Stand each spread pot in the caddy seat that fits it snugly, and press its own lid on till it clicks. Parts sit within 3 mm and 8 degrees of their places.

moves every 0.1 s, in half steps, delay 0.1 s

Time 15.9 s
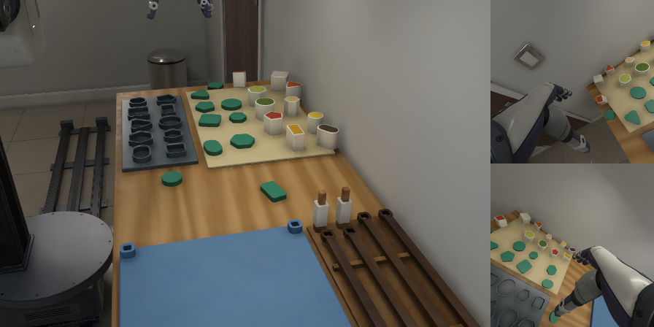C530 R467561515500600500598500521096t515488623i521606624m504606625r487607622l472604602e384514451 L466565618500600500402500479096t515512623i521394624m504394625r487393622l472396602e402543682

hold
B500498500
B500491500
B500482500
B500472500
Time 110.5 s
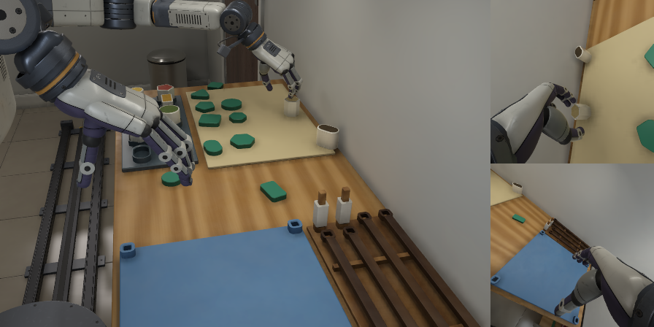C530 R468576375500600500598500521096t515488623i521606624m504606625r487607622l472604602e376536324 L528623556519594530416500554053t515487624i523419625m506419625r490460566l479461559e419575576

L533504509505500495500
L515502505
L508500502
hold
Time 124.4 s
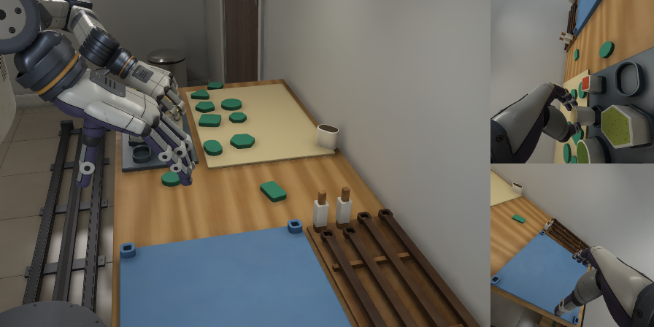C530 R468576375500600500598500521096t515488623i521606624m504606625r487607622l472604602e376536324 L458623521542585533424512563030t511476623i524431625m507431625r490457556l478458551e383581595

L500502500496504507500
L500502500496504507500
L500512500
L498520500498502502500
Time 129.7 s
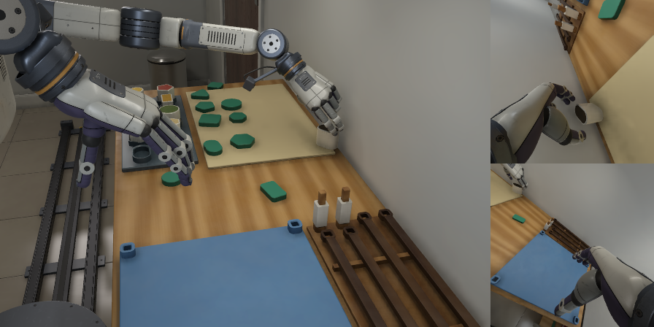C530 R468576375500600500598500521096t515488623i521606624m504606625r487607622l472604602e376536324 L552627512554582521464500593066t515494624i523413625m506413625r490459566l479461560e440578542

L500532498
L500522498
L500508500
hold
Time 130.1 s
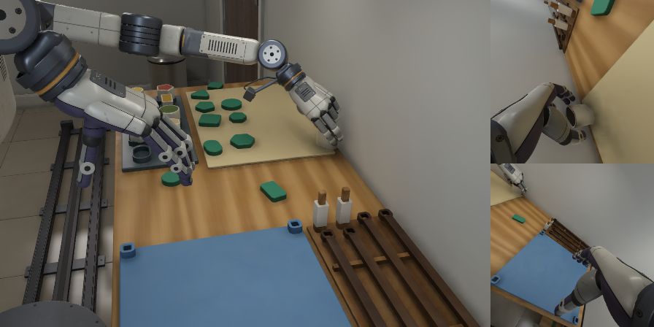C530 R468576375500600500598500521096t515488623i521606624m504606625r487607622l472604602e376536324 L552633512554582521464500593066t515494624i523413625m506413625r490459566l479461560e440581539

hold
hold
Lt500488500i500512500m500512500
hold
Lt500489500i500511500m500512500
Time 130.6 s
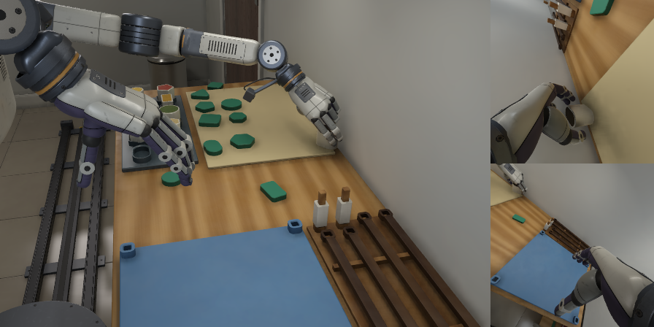C530 R468576375500600500598500521096t515488623i521606624m504606625r487607622l472604602e376536324 L552633512554582521465500593061t515492625i523416626m506415626r490459566l479461560e440581539

Lt500501500m500501500
Lt500496500i500500499m500503499r500500499l500500499
Lt500490498i500502499m500505498r500500497l500500497
Lt501485498i499504499m500507498
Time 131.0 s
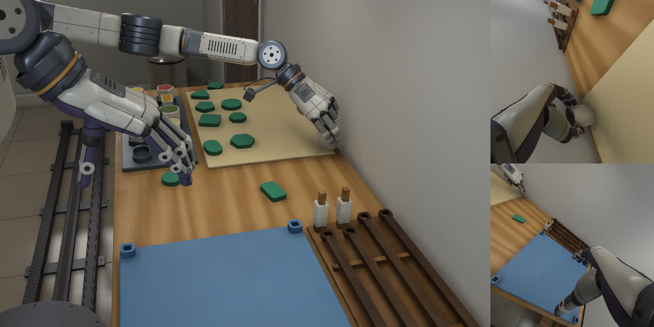C530 R468576375500600500598500521096t515488623i521606624m504606625r487607622l472604602e376536324 L552633512554582521465500594047t515486625i524425625m506422626r490459565l479461559e440581539

Lt501487498r500500497
L494498499t500486498i499507500m500511498r500500497l501499498
L482496496l501499498
L468494495r500500497l501499498e484494556
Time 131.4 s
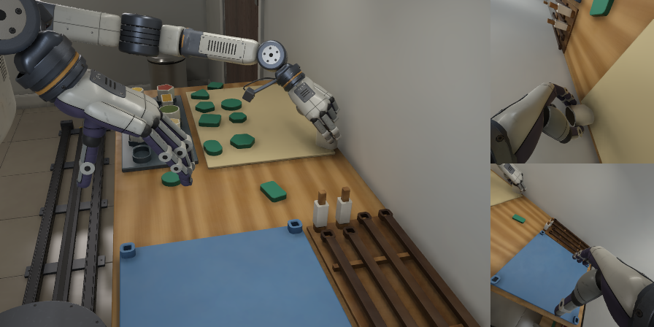C530 R468576375500600500598500521096t515488623i521606624m504606625r487607622l472604602e376536324 L551632512554582521465500594045t515484624i523426625m506422626r490460561l479460556e440581540

L455496492l500500498
L447498491r500499497l500500498
L445500488
L457502491r500499498l500499498
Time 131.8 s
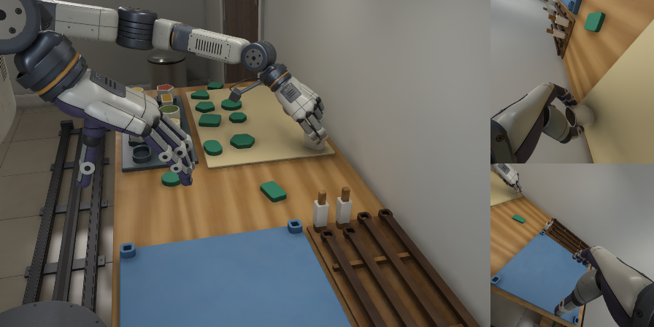C530 R468576375500600500598500521096t515488623i521606624m504606625r487607622l472604602e376536324 L542632510554582521464500593044t515484624i523427626m506423626r490459558l479460553e436580552

L473504492
L486506497r499499498
hold
Lt500493499i500503499m500505499r500499500
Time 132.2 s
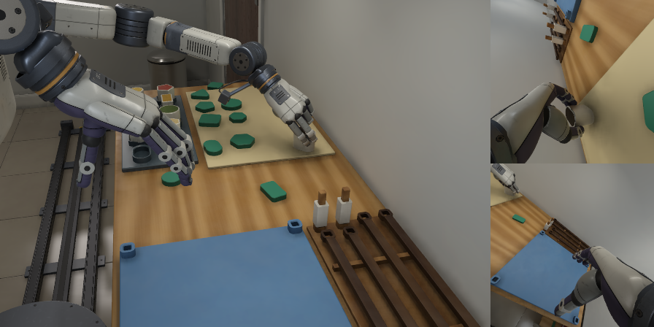C530 R468576375500600500598500521096t515488623i521606624m504606625r487607622l472604602e376536324 L537633509554582521464500593044t515484624i523427626m506423626r490458557l479459552e432580558

Lt501500500i501500500m500501500r501501501
Lt500502500i500498500m500498500
Lt500504500i500495500m500496500
Lt500509500i499486500m500490500r500501502l500501501
Lt500509500i500487500m500491499r500502503l500501503
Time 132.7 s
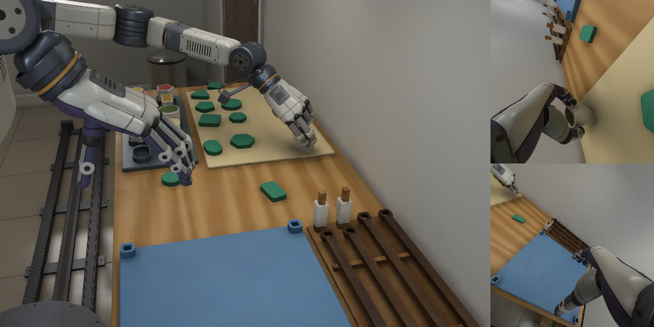C530 R468576375500600500598500521096t515488623i521606624m504606625r487607622l472604602e376536324 L537633509554582521465500593051t515488624i524423626m506419626r491459557l479459552e432580558

Lt500505500i500492500m500494499r499501506l500501503
Ll501502504
Lm500501500l500501505
Lm500501500r500500502
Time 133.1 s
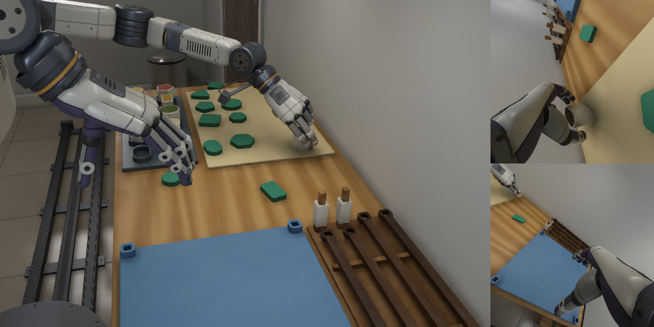C530 R468576375500600500598500521096t515488623i521606624m504606625r487607622l472604602e376536324 L537633509554582521465500593067t515494624i523413626m506412625r490460563l479461556e432580558

Lr500500502l500500502
Ll501500501
hold
Lr500499501
hold
L500498500
L500488500
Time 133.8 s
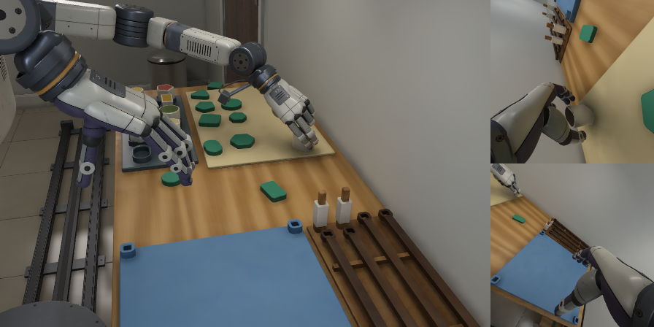C530 R468576375500600500598500521096t515488623i521606624m504606625r487607622l472604602e376536324 L537633509554582521465500594067t515494624i523413626m506413625r490460566l479461559e432580558

L500476500
L500460500
L500454500t500502500i500498500m500498500
L502462500499496504500
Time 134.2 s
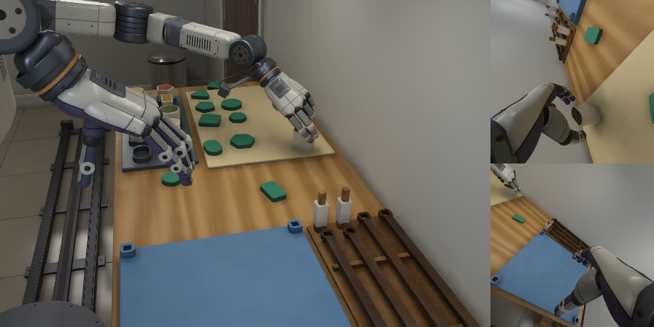C530 R468576375500600500598500521096t515488623i521606624m504606625r487607622l472604602e376536324 L537626509554582521465500594067t515495624i523412626m506412625r490460566l479461559e432577559

L504478501499492506500m500498500
L504490501497486512500e508480490
L504496499497480516500e514476483
L504496499496474520500
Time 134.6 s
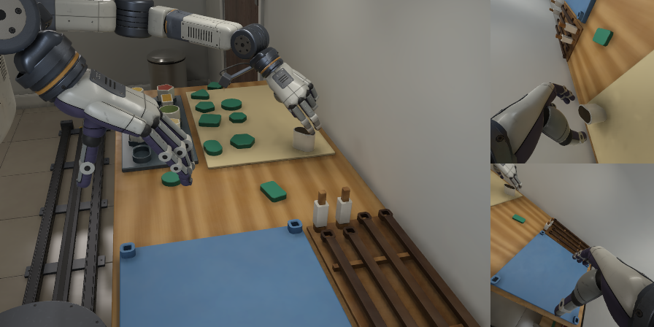C530 R468576375500600500598500521096t515488623i521606624m504606625r487607622l472604602e376536324 L537623509548585523458499591070t515496624i523411626m506411625r490460566l479461559e433574558

L504498499495470522500
L504496499497470524500
L504498499497470524500
L506496499495470522500
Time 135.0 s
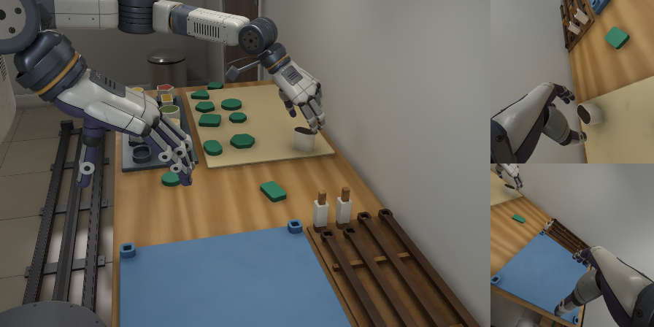C530 R468576375500600500598500521096t515488623i521606624m504606625r487607622l472604602e376536324 L537623509529591528442494581070t515496624i523411626m506411625r490460566l479461559e437570553

L506498501495470522500
L506498501495470522500
L506498501498472520500
L506498501499478516500
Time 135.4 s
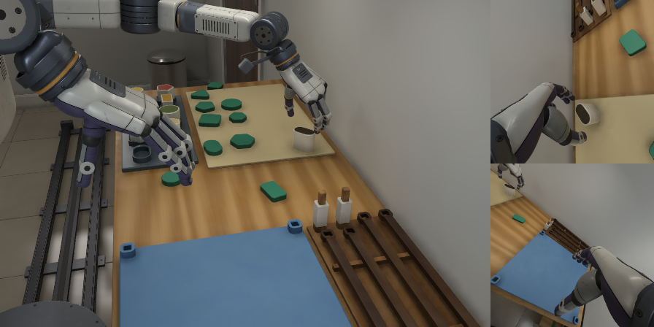C530 R468576375500600500598500521096t515488623i521606624m504606625r487607622l472604602e376536324 L538623510507596529426485566070t515496624i523411626m506411625r490460566l479461559e442567542

L504500501499484512500
L502500500498490508500
L500500500499494504500
hold
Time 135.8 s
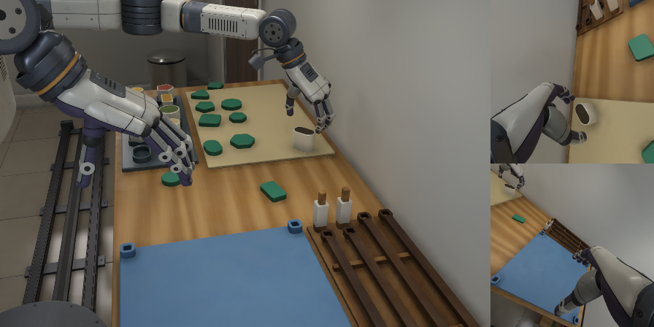C530 R468576375500600500598500521096t515488623i521606624m504606625r487607622l472604602e376536324 L538623510499596528422481560070t515496624i523411626m506411625r490460566l479461559e444567537

hold
hold
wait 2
L500512500
L500526498
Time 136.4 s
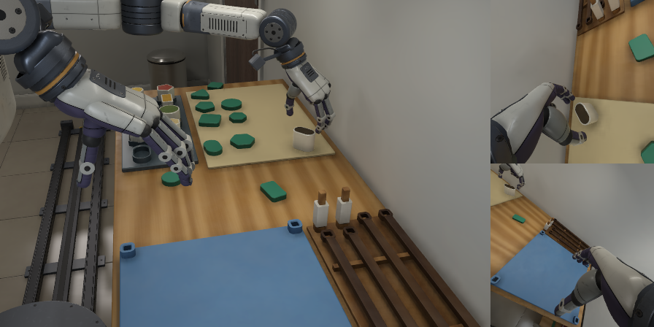C530 R468576375500600500598500521096t515488623i521606624m504606625r487607622l472604602e376536324 L538623510499596528422481560070t515496624i523411626m506411625r490460566l479461559e444567536

L498540498
L498542498t500495500i500504500m500505500
L500536500500498500500
L500524500i500504500
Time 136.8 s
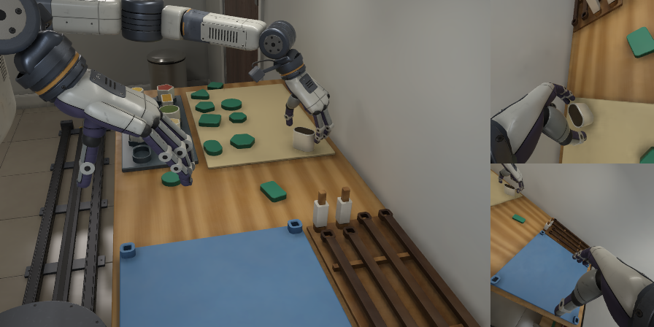C530 R468576375500600500598500521096t515488623i521606624m504606625r487607622l472604602e376536324 L538631509498596528422481559064t515493624i523414626m506414625r490460566l479461559e444571535

Lt500496500i500501500m500502500
Lt499500500i500499500m500501500
L500500500i500501500m500499500
Lt500501500i500501500m500499500
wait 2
Lt500495500i500504500m500505500
hold
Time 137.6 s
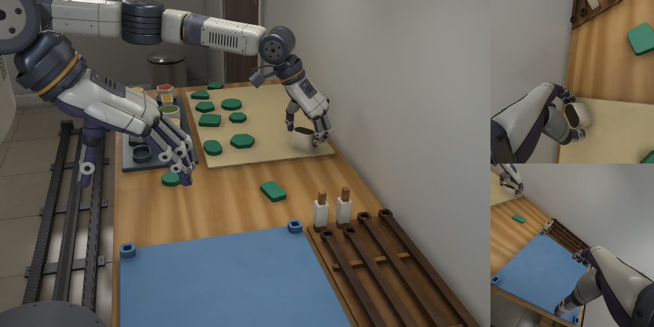C530 R468576375500600500598500521096t515488623i521606624m504606625r487607622l472604602e376536324 L538632509498596528421481559059t515490624i523416626m506416625r490460566l479461559e443572535

Lt500495500i500504500m500505500
Lt500501500i500505500m500505500
Lt500501500i501500500m500501500
Lt501484498i500507499m500507498r500500499l500500499
Lt503466493i499513498m500513497r500500497l500500497
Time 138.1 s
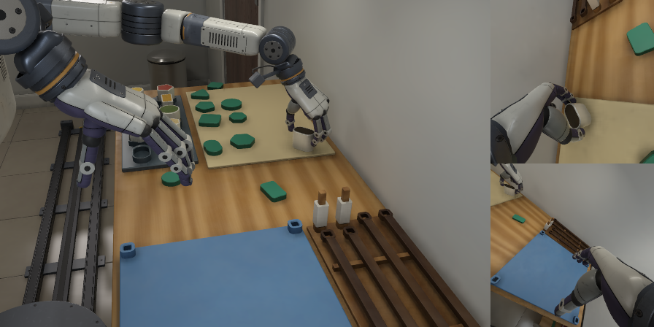C530 R468576375500600500598500521096t515488623i521606624m504606625r487607622l472604602e376536324 L538632509498596528421481559054t515489625i524420626m506421625r490460566l479461559e443572535

Lt504456487i498521496m499519494
L500494500r500500497
L500482500t503458486i498524495m499522493r500500497l501499498
L492458500l501499498
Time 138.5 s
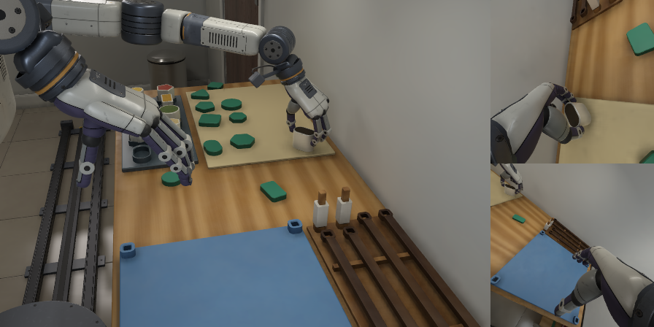C530 R468576375500600500598500521096t515488623i521606624m504606625r487607622l472604602e376536324 L538632509498596528422481559049t515484624i524421625m506421625r490460563l479461557e443572535

L476434499r500500497l501499498e494460548
L452424496500506500500l500500498e482456574
L422436492500516502500r500499497l500500498e468464593
L398458490500524502500e458478601
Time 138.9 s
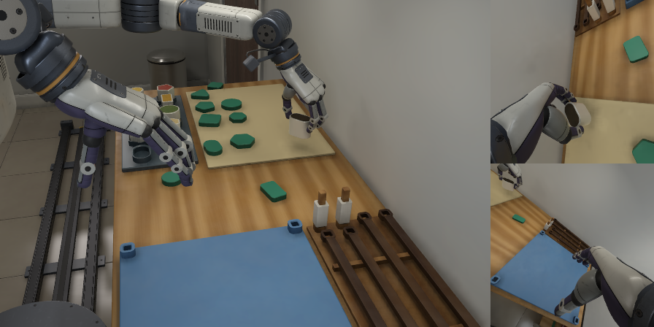C530 R468576375500600500598500521096t515488623i521606624m504606625r487607622l472604602e376536324 L531619509499596528423481561048t515484624i524421625m505422625r490460559l479460554e440564548

L384478490500528502500r500499498l500499498e452484598
L382490489498528502500e448488589
L382498487500526502500m500522493r499499498
L382498487500526502500
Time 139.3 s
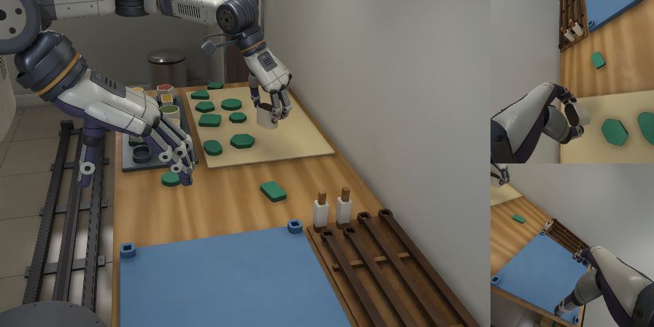C530 R468576375500600500598500521096t515488623i521606624m504606625r487607622l472604602e376536324 L509615506504596528435481574048t515484624i524421625m505422625r490459557l479459552e430561566

L380500487500526502500
L382500489500526502500
L380502489500524502500e453502547
L382500487500524502500e454494545
